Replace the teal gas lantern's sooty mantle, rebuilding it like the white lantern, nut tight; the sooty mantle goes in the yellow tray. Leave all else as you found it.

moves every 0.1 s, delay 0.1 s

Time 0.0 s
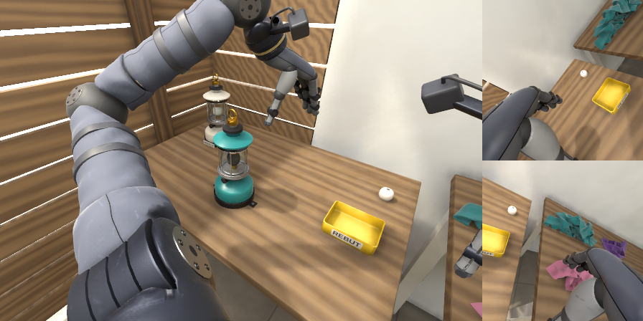C534 R573558291500600500588500548096t515488623i521606624m504606625r487607622l472604602e598522213 L526547361500600500412500452096t515512623i521394624m504394625r487393622l472396602e435539346 E562534

hold
R500497500 L500497500
R500490500e500491500 L500490500e500491500
R500482499e500482500 L500482499e500482500
R500476499e500476500 L500476499e500475499
R500473499e499475500 L500472499e499471498
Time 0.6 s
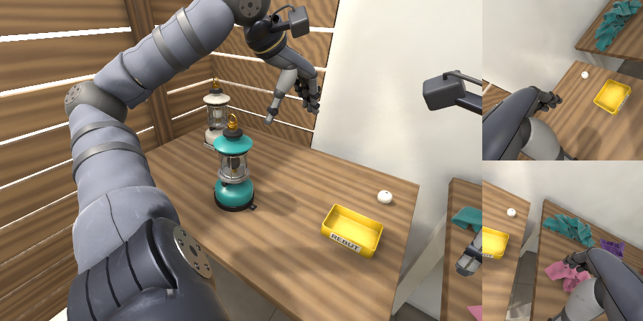C534 R573558291500600500588500548096t515488623i521606624m504606625r487607622l472604602e598523213 L526547361500600500412500452096t515512623i521394624m504394625r487393622l472396602e435540346 E562534

R500474500e499476500 L500473500e500473499
R500478500e500478500 L500478500e500478500
R500481500e500480500 L500481500e500482501
R500485500e501482500 L500486500e501487503
Re501490500 L500493500e500495504
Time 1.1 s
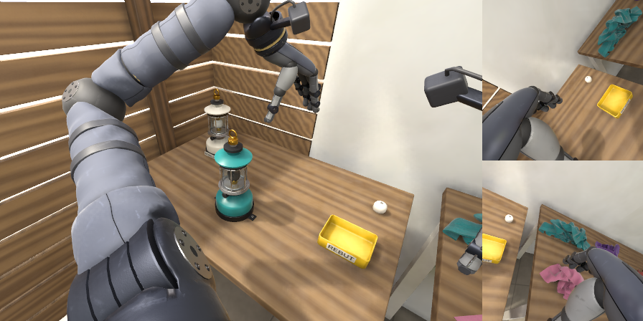C534 R573557291500600500588500548096t515488623i521606624m504606625r487607622l472604602e597522213 L526546361500600500412500452096t515512623i521394624m504394625r487393622l472396602e435538346 E562534

hold
hold
hold
hold
hold
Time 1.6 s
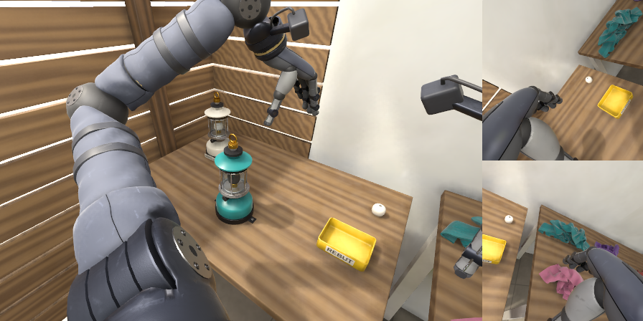C534 R573559291500600500588500548096t515488623i521606624m504606625r487607622l472604602e598522213 L526547361500600500412500452096t515512623i521394624m504394625r487393622l472396602e435539346 E562534

B500500503
B500500509
B500500516
B500500523
B500500529
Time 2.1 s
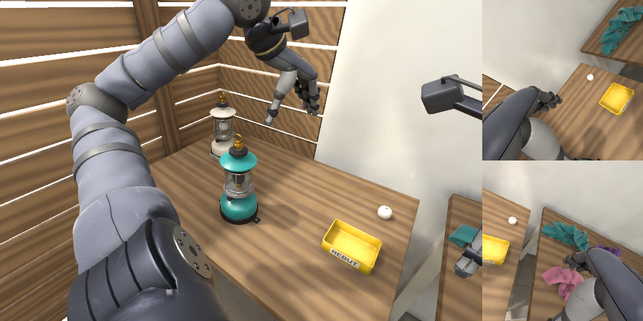C534 R573558291500600500588500548096t515488623i521606624m504606625r487607622l472604602e598522213 L526547361500600500412500452096t515512623i521394624m504394625r487393622l472396602e436539347 E562534

L499500500 B500500535
L499500500 B500500540
R499499501 B500500545
B500500551
L499500500 B500500557
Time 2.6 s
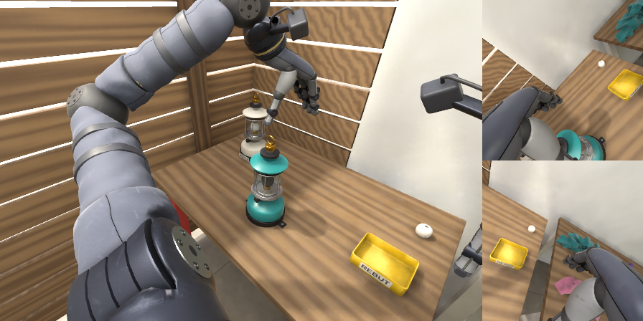C534 R573558291500600500588500548096t515488623i521606624m504606625r487607622l472604602e597522212 L525547361500600500412500452096t515512623i521394624m504394625r487393622l472396602e437539348 E562534

B500500562
B500500566
B500500569
B500500573
L499499500 B500500577
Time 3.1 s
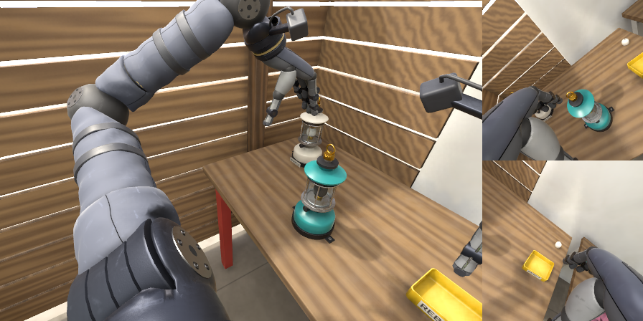C534 R573558291500600500588500548096t515488623i521606624m504606625r487607622l472604602e597522211 L525547361500600500412500452096t515512623i521394624m504394625r487393622l472396602e439540348 E562534

B500500580
R499500500 B500500582
L499500499 B500500584
B500500586
B500500587
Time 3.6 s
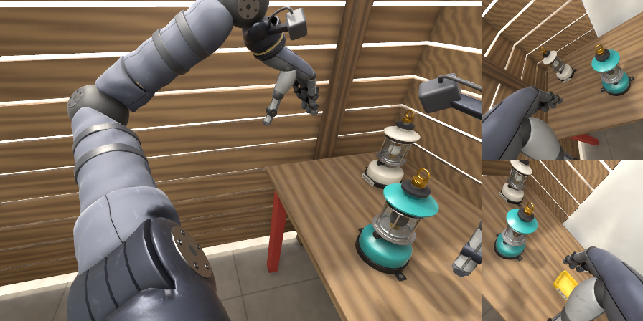C534 R573558291500600500588500548096t515488623i521606624m504606625r487607622l472604602e597522210 L525547361500600500412500452096t515512623i521394624m504394625r487393622l472396602e439540348 E562534

B500500587
B500500587
B500500587
B500500586
B500500585
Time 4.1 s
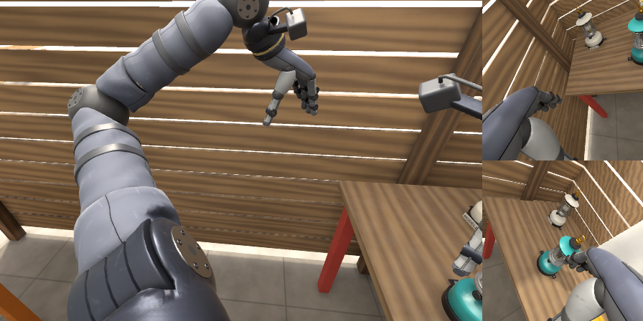C534 R573558291500600500588500548096t515488623i521606624m504606625r487607622l472604602e597522210 L525547361500600500412500452096t515512623i521394624m504394625r487393622l472396602e439540348 E562534

B500500583
B500500581
B500500577
B500500574
B500500570
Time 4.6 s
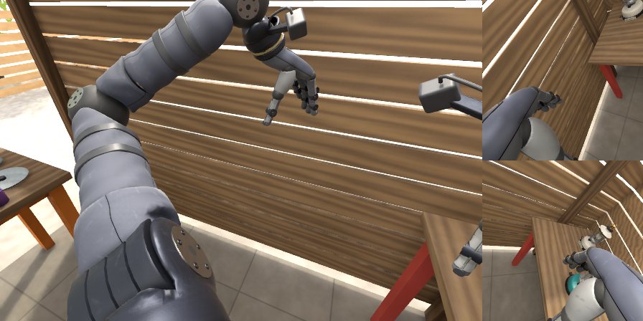C534 R573558291500600500588500548096t515488623i521606624m504606625r487607622l472604602e597522211 L525547361500600500412500452096t515512623i521394624m504394625r487393622l472396602e439540348 E562534

B500500567
L501500499 B500500562
B500500557
R501500499 B500500552
B500500547
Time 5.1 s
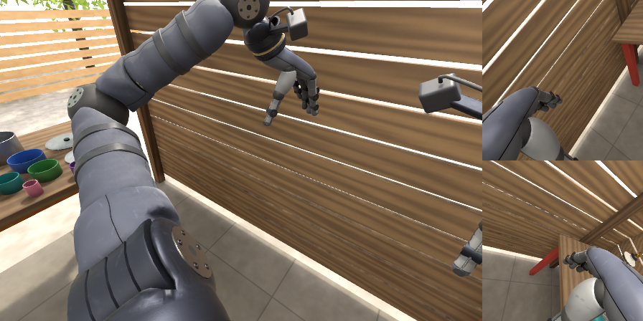C534 R573558291500600500588500548096t515488623i521606624m504606625r487607622l472604602e598522212 L525547361500600500412500452096t515512623i521394624m504394625r487393622l472396602e438540348 E562534

B500500541
B500500535
L501499500 B500500529
B500500522
L501500499 B500500516
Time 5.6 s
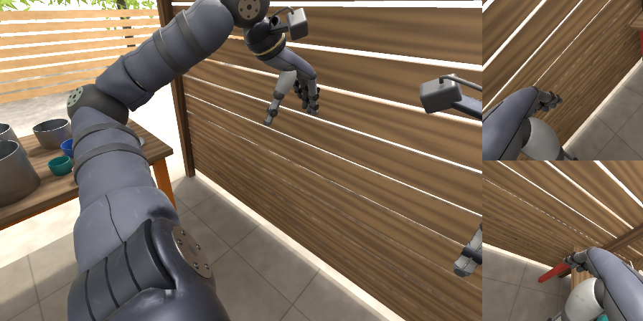C534 R573558291500600500588500548096t515488623i521606624m504606625r487607622l472604602e598522213 L525547361500600500412500452096t515512623i521394624m504394625r487393622l472396602e436540347 E562534

R501500498 B500500510
L501500499
hold
hold
hold
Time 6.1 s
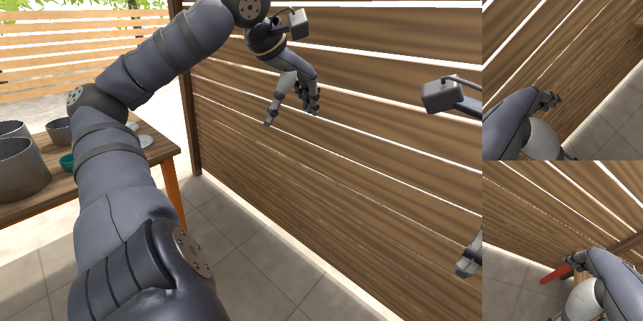C534 R573558291500600500588500548096t515488623i521606624m504606625r487607622l472604602e598522213 L526547361500600500412500452096t515512623i521394624m504394625r487393622l472396602e435539347 E562534

hold
B501500500
B508500500
B521500500
B536500500
B548500500
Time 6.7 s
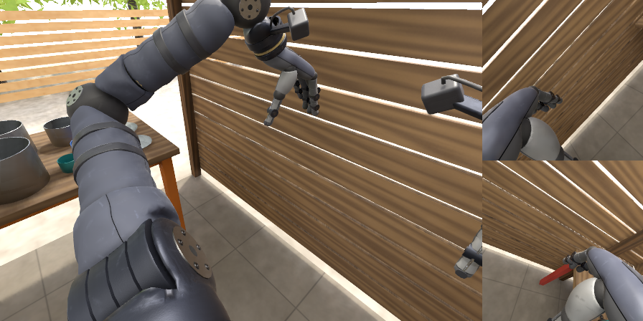C534 R574558291501600500588499548096t515488623i521606624m504606625r487607622l472604602e599522214 L526547361500600500412500452096t515512623i521394624m504394625r487393622l472396602e437539347 E562534

B556500501
B561500501
B562500501
B560500500
B554500500
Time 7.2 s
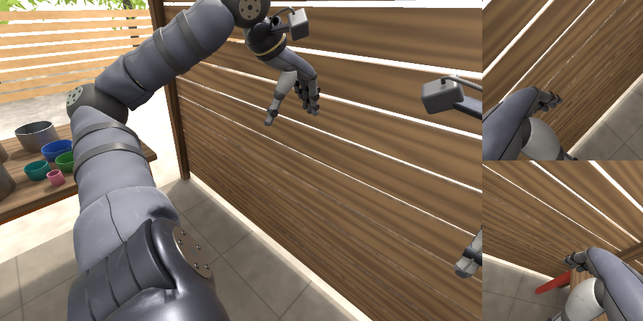C534 R573558291500600500588500548096t515488623i521606624m504606625r487607622l472604602e598522213 L526547361500600500412500452096t515512623i521394624m504394625r487393622l472396602e435539346 E562534

B545500500
B533500500
B519500500
B506500498
B499500493
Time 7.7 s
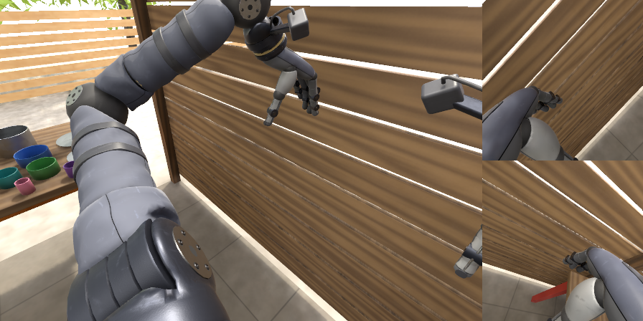C534 R573559291499600500588501548096t515488623i521606624m504606625r487607622l472604602e597522213 L525548361499600500412499452096t515512623i521394624m504394625r487393622l472396602e434539346 E562534

B499500484
B500500473
R504501500 L504501500 B500500463
L504501500 B500500455
B500500448
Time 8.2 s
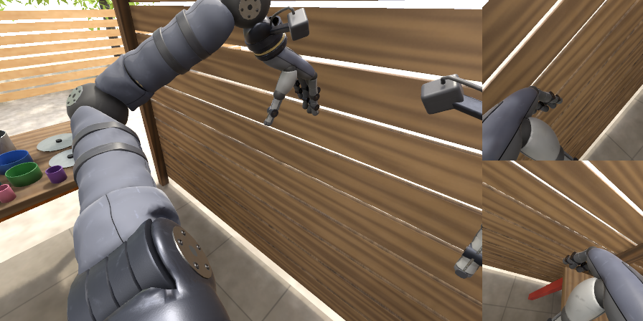C534 R573558291500600500588500548096t515488623i521606624m504606625r487607622l472604602e598522213 L526547361500600500412500452096t515512623i521394624m504394625r487393622l472396602e435539346 E562534

B500500442
R500500499 L500499499 B500500435
B500500429
L502500500 B500500424
B500500421
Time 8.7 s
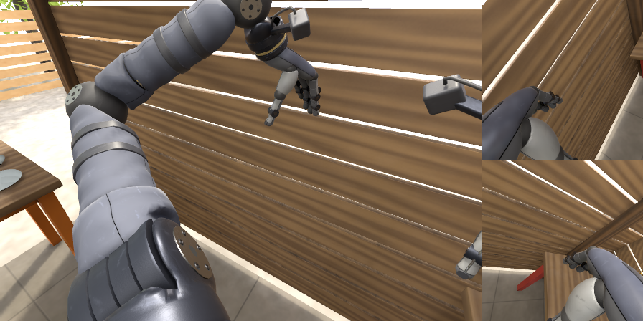C534 R574558291500600500588500548096t515488623i521606624m504606625r487607622l472604602e598522213 L526547361500600500412500452096t515512623i521394624m504394625r487393622l472396602e435539346 E562534

L500499498 B500500419
B500500417
B500500416
R500500499 B500500417
B500500419
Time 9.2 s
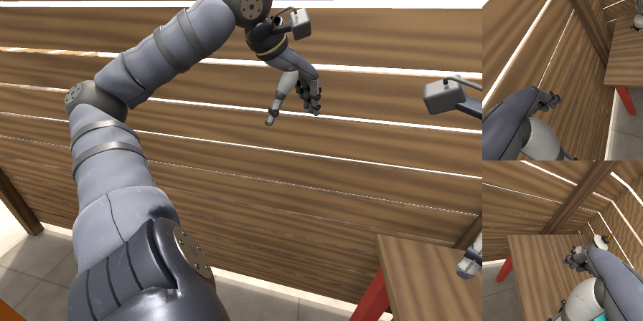C534 R574558291500600500588500548096t515488623i521606624m504606625r487607622l472604602e598522213 L526547360500600500412500452096t515512623i521394624m504394625r487393622l472396602e435538346 E562534

B500500422
B500500425
B500500430
B500500436
B500500443
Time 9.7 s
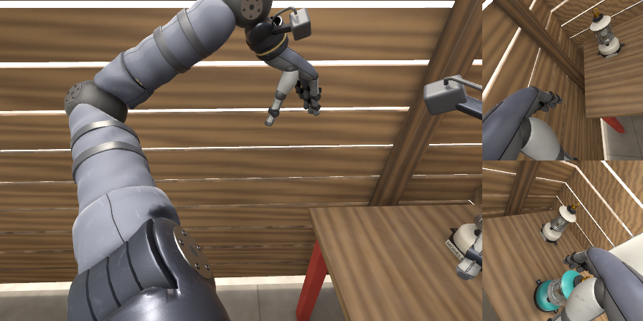C534 R574559291500600500588500548096t515488623i521606624m504606625r487607622l472604602e598522213 L526547360499600500412499452096t515512623i521394624m504394625r487393622l472396602e435538346 E562534

L499500500 B500500451
R499499501 B500500459
B500500467
L499500501 B500500476
R499500500 B500500485
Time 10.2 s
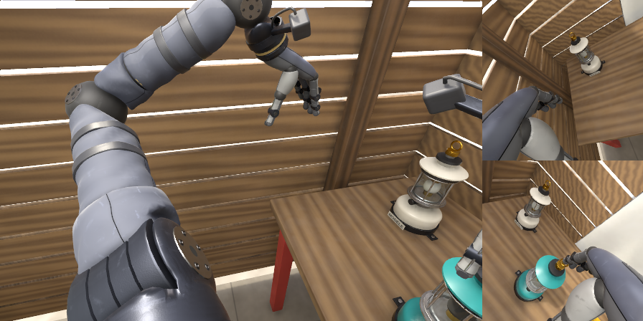C534 R573558291500600500588500548096t515488623i521606624m504606625r487607622l472604602e598522213 L526547361499600500412499452096t515512623i521394624m504394625r487393622l472396602e435538346 E562534

L498500500
hold
hold
hold
hold
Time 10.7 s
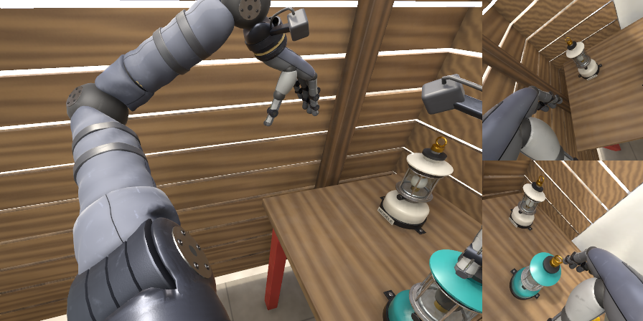C534 R573558291500600500588500548096t515488623i521606624m504606625r487607622l472604602e598522213 L526547361500600500412500452096t515512623i521394624m504394625r487393622l472396602e435539346 E562534

hold
E492501
E470503
E439506
E405509
E377512
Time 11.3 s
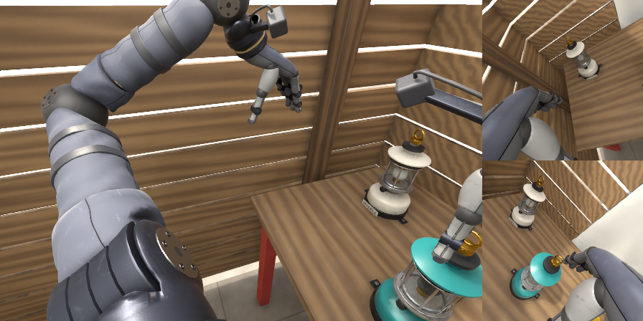C535 R566558298500600500582500557096t515488623i521606624m504606625r487607622l472604602e599521223 L512547363500600500418500443096t515512623i521394624m504394625r487393622l472396602e424539340 E556535

E357514
E348515
E351514
E365513
E391510
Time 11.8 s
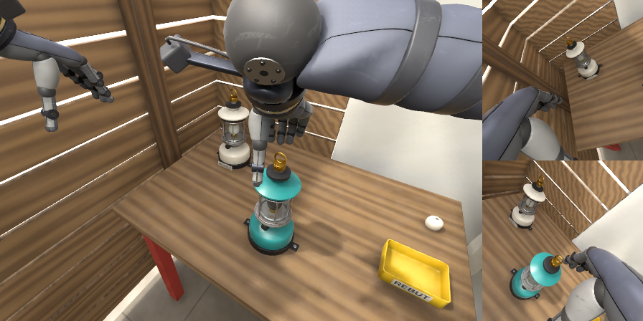C539 R502556325500600500524500597096t515488623i521606624m504606625r487607622l472604602e576520290 L419545337500600500476500403096t515512623i521394624m504394625r487393622l472396602e368537261 E514539

E424507
hold
hold
hold
hold
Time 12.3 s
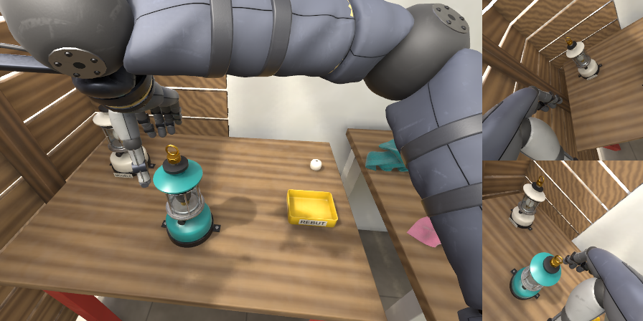C541 R463556318500600500484500599096t515488623i521606624m504606625r487607622l472604602e545519315 L382544296500600500516500401096t515512623i521394624m504394625r487393622l472396602e365537207 E491541

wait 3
L500500500
L499503501500501498500
L498508504499501493500
L497514508498502488500e496514507
L496520512498504483500e495521509
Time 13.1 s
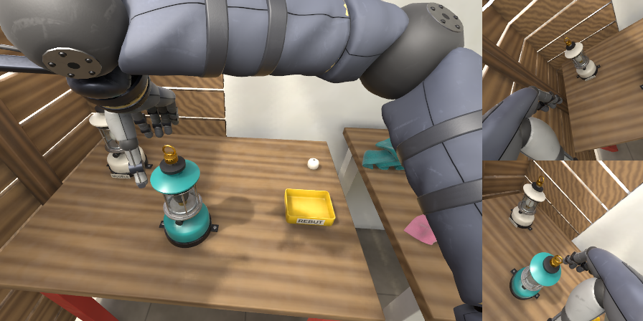C541 R463556318500600500483500599096t515488623i521606624m504606625r487607622l472604602e544519316 L381546296504600499516499401096t515512623i521394624m504394625r487393622l472396602e364539207 E491541

L497525516499506478500e494529514
L500530520499507474500e494536519
L503535524498507471500e495541524
L508540530498508468500e498542530
L514541535499509467500e502544535
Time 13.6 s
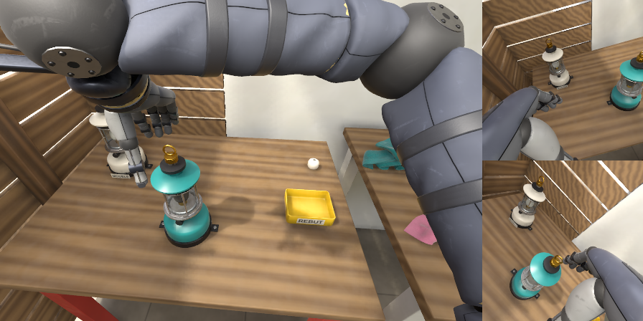C541 R463556318500600500483500599096t515488623i521606624m504606625r487607622l472604602e544519315 L382560305544589494503491400096t515512623i521394624m504394625r487393622l472396602e361555215 E491541

L520543539499509467500e506543539
L526543542499509468500e511541542
L533542543498508469500e516540545
L539541543498507471500e520537546
L544538543498506474500e523530545
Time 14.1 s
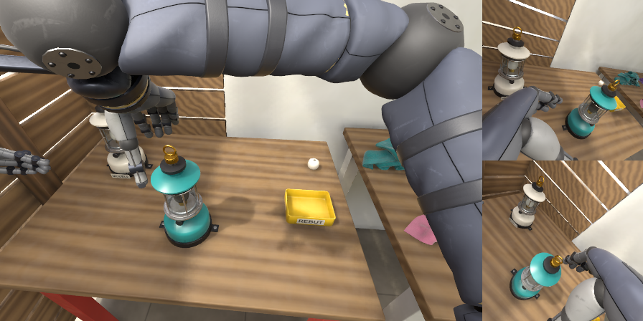C541 R463556318500600500483500599096t515488623i521606624m504606625r487607622l472604602e544519315 L395581325585548480481494402096t515512623i521394624m504394625r487393622l472396602e366578237 E491541

L546535540497505478500e525525544
L547531536497505482500e526520541
L545527532497504485500e527516536
L542521527498502489500e524511531
L537517522498501492500e521508525
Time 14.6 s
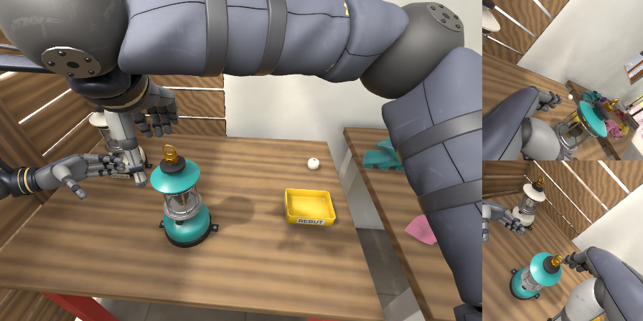C541 R463555318500600500483500599096t515488623i521606624m504606625r487607622l472604602e544519315 L419597346595511469469499405096t515512623i521394624m504394625r487393622l472396602e379590260 E491541

L529513516498501494500e517505520
L521509511499501496500e513503514
L512505506
L505502503500500499500
hold
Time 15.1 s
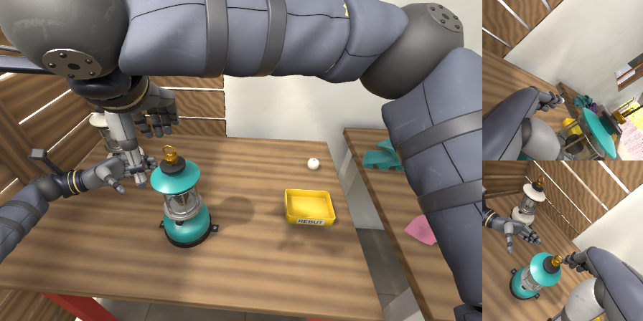C541 R463556318500600500483500599096t515488623i521606624m504606625r487607622l472604602e544519315 L433603354594500467467500406096t515512623i521394624m504394625r487393622l472396602e388593269 E491541

hold
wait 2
R500500499
R499502498498500501500
R497505496495501503500e501501500
R495507494492502505500e502501500
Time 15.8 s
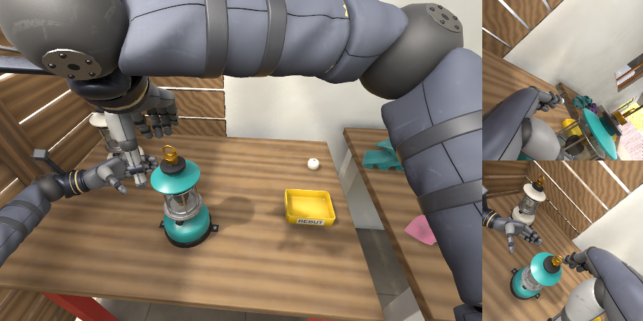C541 R463556317500600499483501599096t515488623i521606624m504606625r487607622l472604602e544519316 L433603354594500467467500406096t515512623i521394624m504394625r487393622l472396602e388594270 E491541

R493509490490503506500e501501501
R491511487487504507500e501503502
R489512485484505508500e502503502
R488512483481506510500e503504502
R486510480478508511500e504504502
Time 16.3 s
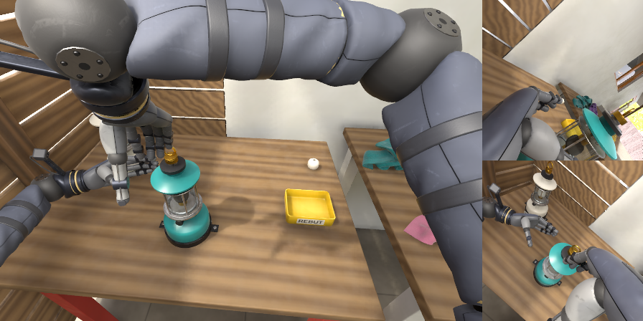C541 R458561311488597479488520597096t515488623i521606624m504606625r487607622l472604602e545520316 L433603354594500467467500406096t515512623i521394624m504394625r487393622l472396602e388594270 E491541

R485508477474511512500e504505502
R483505476471514512500e505506503
R481501476468517512500e505506503
R479496478466520512500e505506503
R478491481463523512500e506506503
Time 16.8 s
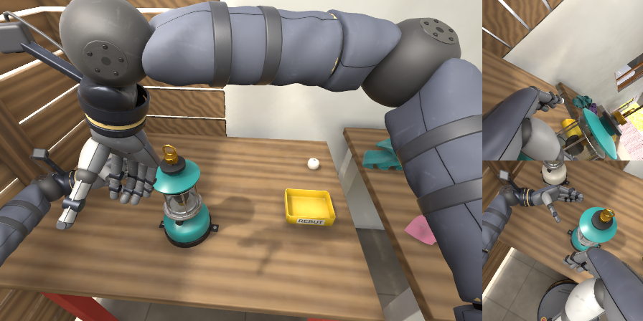C541 R448564297460571442500563578096t515488623i521606624m504606625r487607622l472604602e547523317 L433603354594500467467500406096t515512623i521394624m504394625r487393622l472396602e388594270 E491541

R476485486459525511500e507508504
R475480493456528510500e507509504
R475476503454531508500e507510504
R476474514451534507500e508508503
R477474526448535505500e508509503
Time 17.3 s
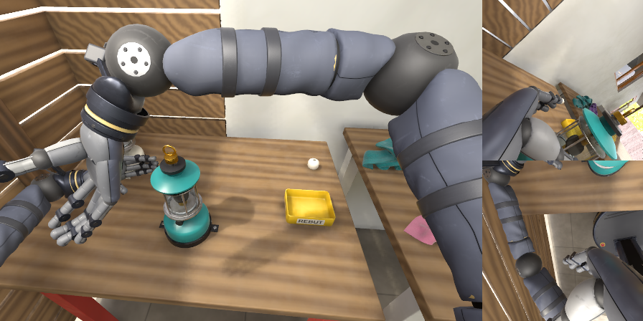C541 R434553292420512441507599510096t515488623i521606624m504606625r487607622l472604602e550527319 L433603354594500467467500406096t515512623i521394624m504394625r487393622l472396602e388594270 E491541

R479475538445537504500e508509503
R482477549443538504500e507509503
R486477555442537505500e506510503
R491475555443535507500e504509503
R494472550444533509500
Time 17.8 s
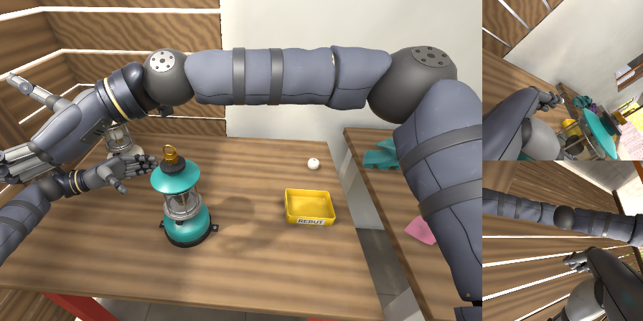C541 R422538316403479515475561424096t515488623i521606624m504606625r487607622l472604602e553531321 L433603354594500467467500406096t515512623i521394624m504394625r487393622l472396602e388594270 E491541

R497471542446530511500
R501474534448527512500
R505479529449525512500
R508486525450524511500
R510495520451522510500
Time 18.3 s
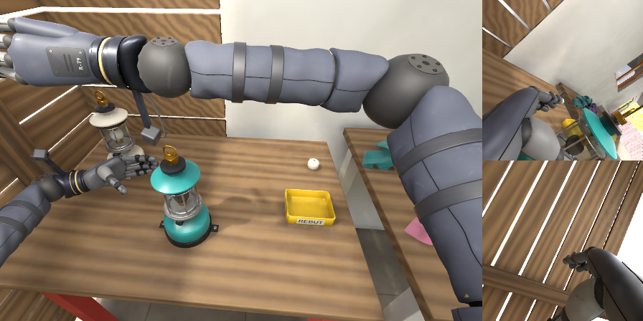C541 R422527340430511570430472434096t515488623i521606624m504606625r487607622l472604602e553533321 L433603354594500467467500406096t515512623i521394624m504394625r487393622l472396602e388594270 E491541

R512503514452521509500
R514510509453521507500
R516515505455521505500
R517520503459522503500
R517524503463523501500e492499499
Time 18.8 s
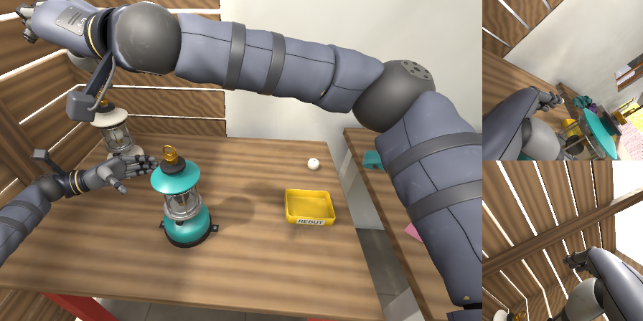C541 R430532347452565559425435511096t515488623i521606624m504606625r487607622l472604602e550535322 L433603354594500467467500406096t515512623i521394624m504394625r487393622l472396602e388594270 E491541

R518526503468523498500
R519526504472523496500
R520526504476524495500
R520524503480524494500
R520521502483523494500
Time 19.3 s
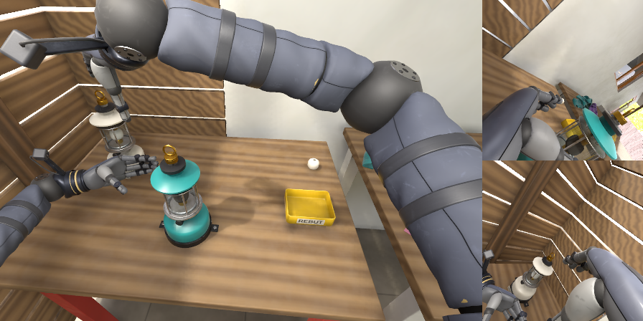C541 R440546348474592528443462572096t515488623i521606624m504606625r487607622l472604602e545535321 L433603354594500467467500406096t515512623i521394624m504394625r487393622l472396602e388594270 E491541

R520519500485521494500
R519516499488520494500
R518513498490518494500
R516510497491515494500
R514508497493513495500
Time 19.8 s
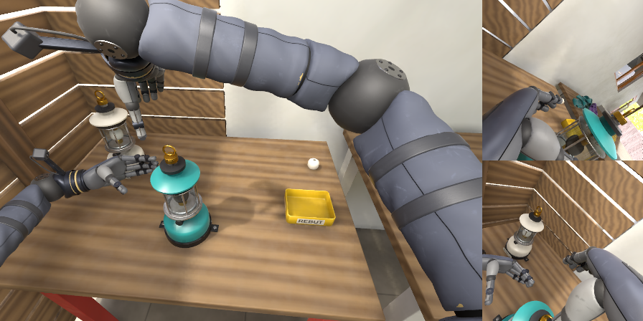C541 R451556347491599510473488596096t515488623i521606624m504606625r487607622l472604602e541534320 L433603354594500467467500406096t515512623i521394624m504394625r487393622l472396602e388594270 E491541

R511506497495511496500
R509505497496509497500
R507503497497507497500
R505502498498504498500
R502500499499502499500
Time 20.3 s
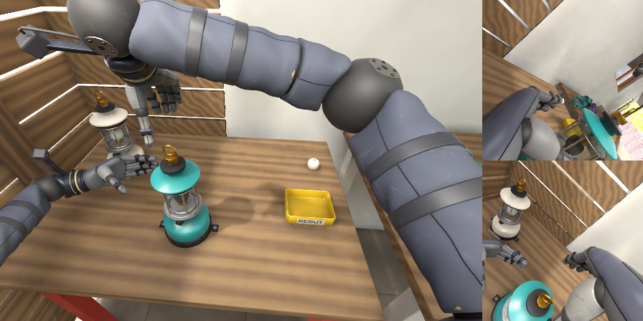C541 R457560346499600501492499600096t515488623i521606624m504606625r487607622l472604602e538533320 L433603354594500467467500406096t515512623i521394624m504394625r487393622l472396602e388594270 E491541

R501500500
hold
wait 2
Ri501500500r500492501l500499501
Ri502500500m501500500r500462496l502480507
Ri502500500m502500500r502438471l505448498
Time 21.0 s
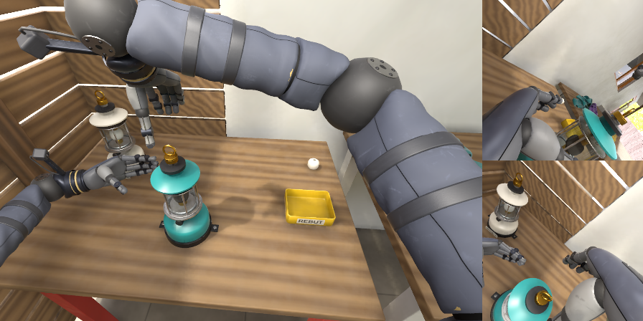C541 R458560345500600500494500600096t515488623i522605624m504606625r487600622l472603603e538533320 L433603354594500467467500406096t515512623i521394624m504394625r487393622l472396602e388594270 E491541

Rm502500500r502448450l507439471
Rr503476452l505461452
Rl502488465
Rl500500484
Rl500501495
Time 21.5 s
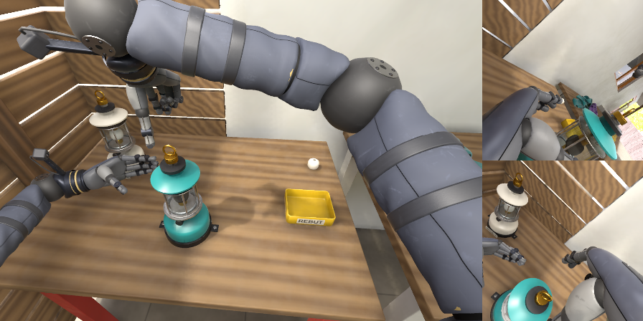C541 R458560345500600500494500600096t515488623i523606624m506606625r490540568l479538565e538533320 L433603354594500467467500406096t515512623i521394624m504394625r487393622l472396602e388594270 E491541

Rt500508501i500489501m500492500
Rt500512501i500485501m500488500e503495499 L500499499500500501500
R501500500500499500500t500513501i501487500m500488500
Rt500512500i501489500m500488500
Rt500513500i500488500m500488500
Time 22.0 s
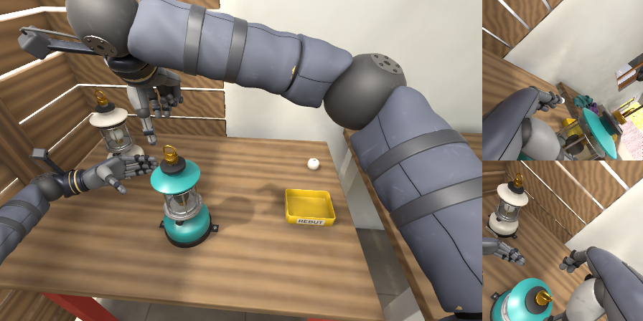C541 R458560345500600500493500600079t515499624i523591625m506595625r490540566l478539560e539532319 L433603354594501467467500406096t515512623i521394624m504394625r487393622l472396602e388593269 E491541

Rt500512500i500488500m500488500
Rt500511500i500495500m500488500
Rt500503500i500496500m500495500
Rt500503500m500496500
Rt500499500i500499500m500499500
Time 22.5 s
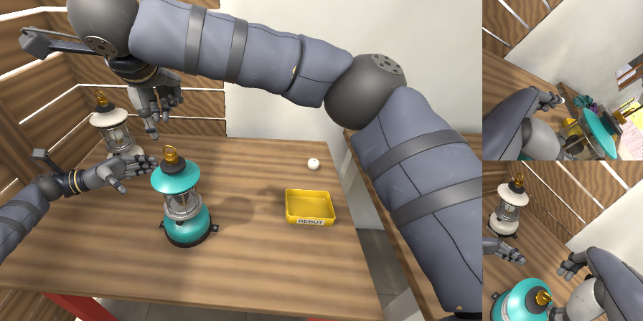C541 R458560345500600500493500600047t515515624i524577625m506578625r490540566l478539560e539532319 L433603354594501467467500406096t515512623i521394624m504394625r487393622l472396602e388593269 E491541

Rt500510499i499495500m500494499r500501498l501500498
R500502500t500501500i500499500m500499500r500500499l501500499
R501506501t500501500
R503514502r500500501l500500501
R505526503e509511504
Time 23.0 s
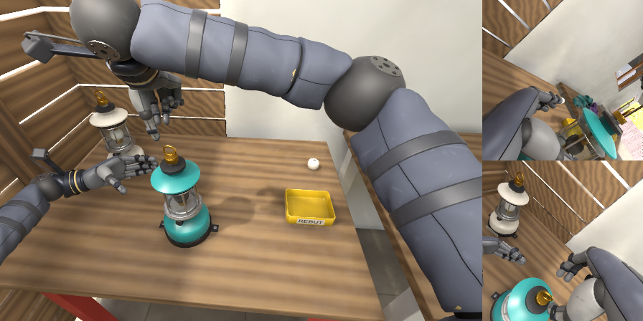C541 R458562346500600500493500600041t515519624i524575625m506575625r490540565l479539559e539533320 L433603354594501467467500406096t515512623i521394624m504394625r487393622l472396602e388593269 E491541

R506535503
R504536502
R502531500
R500523499
R500514500
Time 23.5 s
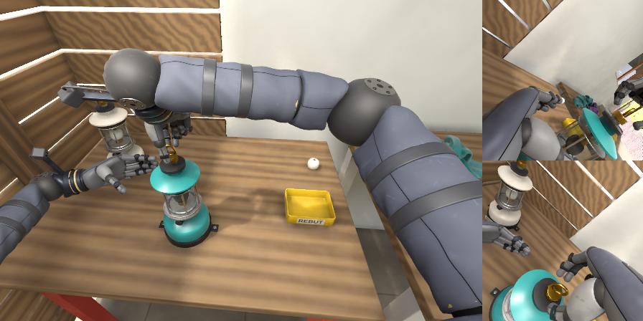C541 R460578347500600500493500600042t515519624i524575625m506575625r490540566l479539560e543541322 L433603354594501467467500406096t515512623i521394624m504394625r487393622l472396602e388593269 E491541

R500506500
hold
hold
Rt500505500i500495500m500495500
hold
Rt500505500i500495500m500495500
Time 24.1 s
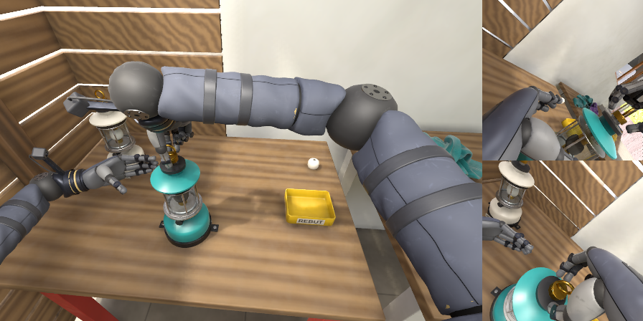C541 R460581347500600500493500600037t515521624i524572625m506573625r490540566l479539560e543543322 L433603354594501467467500406096t515512623i521394624m504394625r487393622l472396602e388593269 E491541

Rt500504500i500495500m500495500
Rt500504500i500495500m500495500
Rt500504500i500495500m500495500
Rt500499500i500495500m500495500
Rt500502499i500498499m500499499
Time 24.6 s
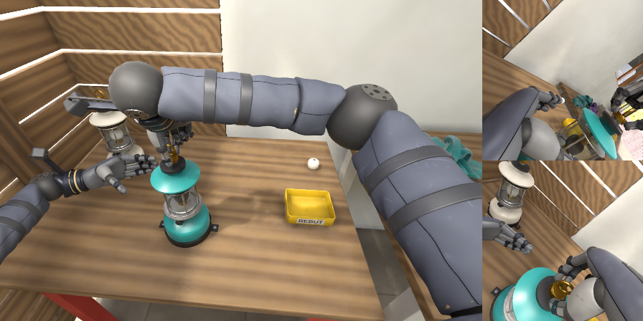C541 R460581347500600500493500600025t515526625i524566626m506566626r490540566l479539560e543543322 L433603354594501467467500406096t515512623i521394624m504394625r487393622l472396602e388593269 E491541

Rt501517495i499492497m500493496r500500498l500500498
Rt503531489i498486495m500487494r500500497
R500499499500497500500t504537484i497482494m499484493l501500497
R500499500500488500500r500500497
R500498500500477500500t504535485i497481493m499484493r500500497l501501497
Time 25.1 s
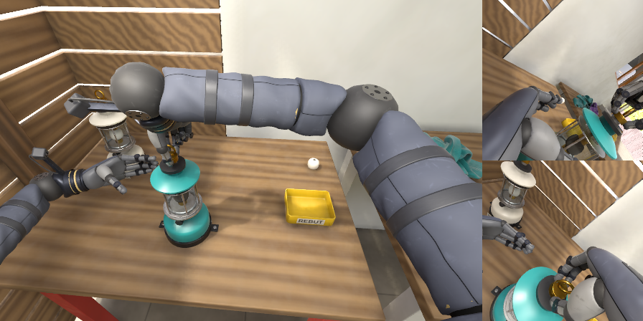C541 R460581347500600500489500599020t515529624i524564625m505563624r490540563l479539557e543543322 L433603354594501467467500406096t515512623i521394624m504394625r487393622l472396602e388593269 E491541

R500498500500465500500r500500497e527506503
R500498500500457500500r500500497l500500498
R500498500500454501500m501486493r500500497l500500498
R500498500500456501500e523511500
R500498500500464500500r499501498l500501498
